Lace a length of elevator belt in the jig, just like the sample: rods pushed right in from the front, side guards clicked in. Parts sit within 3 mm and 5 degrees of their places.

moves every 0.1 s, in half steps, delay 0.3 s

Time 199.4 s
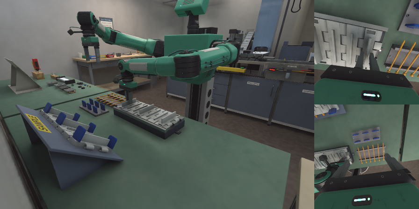C522 R409528488500600500426500567110e414493578 L460587471500600500426500567026e532524412

L504450500
L516418492
L532400481500500502500
L561416461
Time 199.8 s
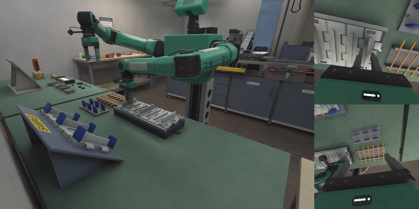C522 R409528488500600500426500567110e414493578 L459584471500600500426500567026e532521412

L587442444
L603462432
L609476428
L609484428
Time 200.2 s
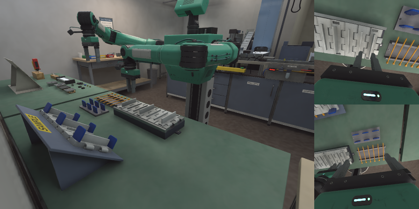C522 R409528488500600500426500567110e414493578 L469566464498600500425499567026e544512402

L609488430
L609490430
L609490428
L609490428
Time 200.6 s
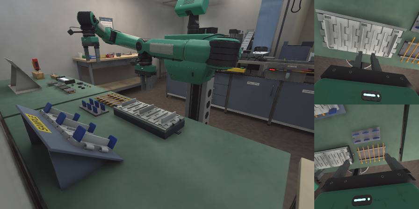C522 R409528488500600500426500567110e414493578 L491561449498600500425499567026e568511389

L609490430
L611490428e640500495
L609490428e644498505
L609490428
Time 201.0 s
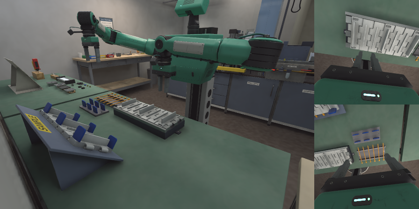C522 R409528488500600500426500567110e414493579 L514559433498600500425499567026e597511382

L609490430
L609488430
L605488430
L605490430
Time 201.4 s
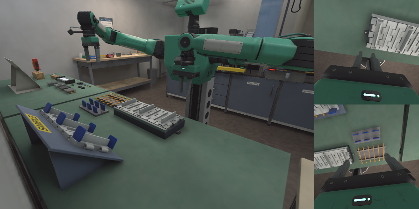C522 R409528488500600500426500567110e414493578 L537556417498600500425499567026e629512385

L599490436
L575492453
L549494469
L522496484
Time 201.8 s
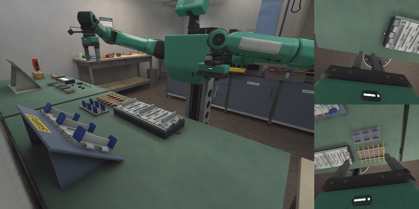C522 R409528488500600500426500567110e414493578 L560554401498600500425499567026e656514397

hold
hold
hold
hold
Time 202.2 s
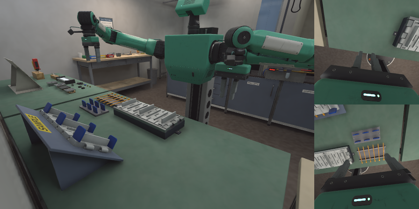C522 R409528487500600500426500567110e414493578 L569553395499600500426499567026e662515401

hold
L500498504
L498498504
hold
hold
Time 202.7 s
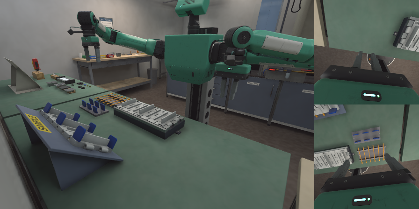C522 R409528487500600500426500567110e414493578 L569553395499600500425499567026e662515400

hold
B495500500
B482501500
B467501500
L510494510498498500500 B455501501
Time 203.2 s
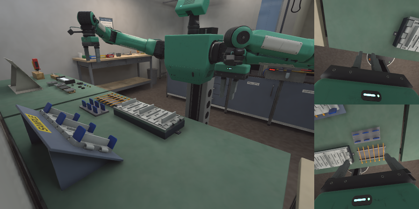C522 R409528487500600500426500567110e415493579 L569553396499600500425499567026e662515401

B450501501
L500498502500500500500 B452502501
B462501500
B476501500
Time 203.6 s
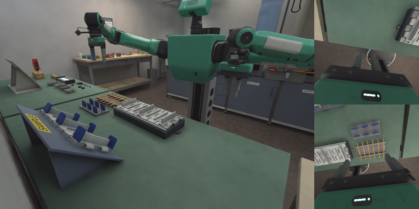C522 R420528499500600500426500567110e427493592 L580553407499600499425500566026e675515414

hold
hold
hold
hold
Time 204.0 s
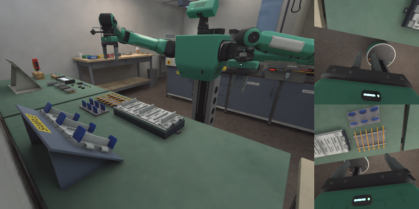C522 R430528509500600500426500567110e435493599 L590553417499600500425500566026e682515421

hold
hold
hold
hold
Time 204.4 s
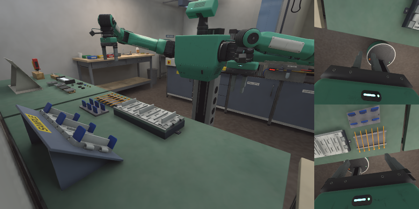C522 R429528508500600500426500567110e435493599 L590553417500600500425500566026e682515422

R510518502500500500460
R522540504500500500460
R538572505500500500460
R548596505500500500460
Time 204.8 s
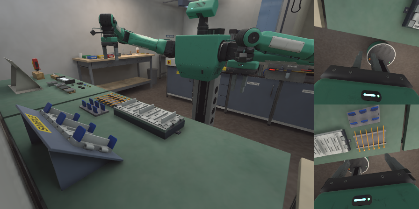C522 R429528508500600500426500567110e435493599 L590553417500600500425500566026e682515422

R554610505500500500466e494534506
R554612503e494534500
R554614505e494536496 L502498502
R552614505e494538488
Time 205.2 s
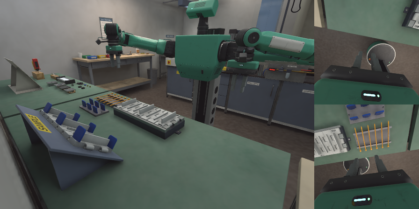C522 R438546509500600500426500567029e434501601 L590553417500600500425500566026e682515422

R546612503e494536484
R540610503
R526586502
R512558504
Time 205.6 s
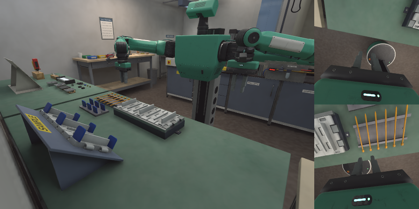C522 R449571509500600500426499567026e432508599 L590553417499600500425500566026e682515422

R504530502
R502512502
R500502502
hold
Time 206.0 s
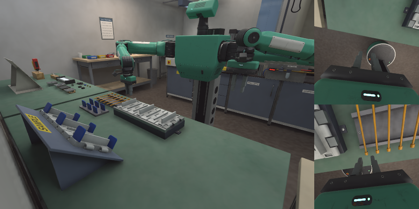C522 R454588509500600500426500567026e432514597 L590553417499600500425500566026e682515422

hold
hold
R500514502
R500530502498502500500
R500538504
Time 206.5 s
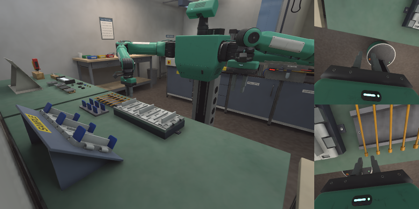C522 R454590509500600500426500567026e432514597 L590553417500600500425500566026e682515422

R500534504
R502520502
hold
hold
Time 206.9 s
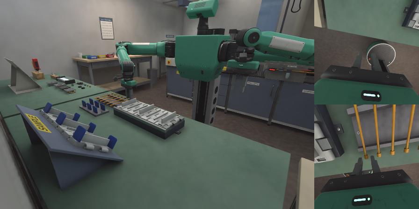C522 R453596509500600500427500568026e432518596 L590553417500600500425500566026e682515422

R502498502500500500474
hold
hold
hold
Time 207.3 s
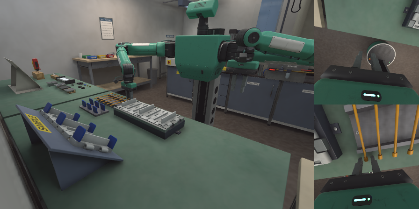C522 R454598509500600499427500568026e432518596 L590553417499600500425500566026e682515422

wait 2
R502478504
R510460512e502482510
R537464543e503482534
R565478575e507494556
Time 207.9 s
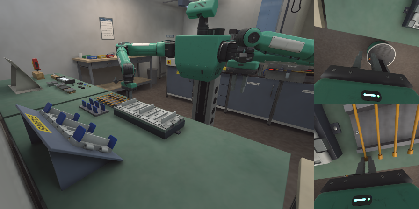C522 R454597509500600500427500568011e432517597 L590553417500600500425500566026e682515422

R582490590e509500562
R592498584e507502544
R605502550
R616502510
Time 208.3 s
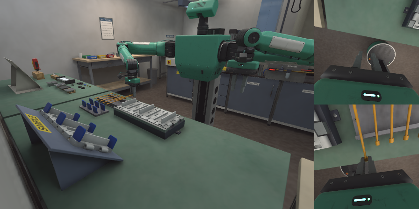C522 R464591520499600499427500568011e433515607 L590553417499600500425500566026e682515422

R615502470
R609502444500498498500e493510344
R603502428e507508328
R598502420
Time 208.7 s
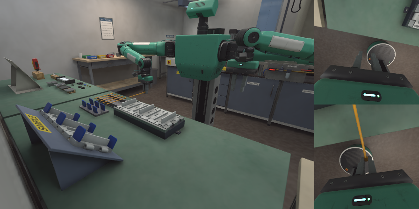C522 R487591527499600499427500568011e431517595 L590553417500600500425500566026e682515422

R596502416
R592502416
R592502416
R594502416e568514371
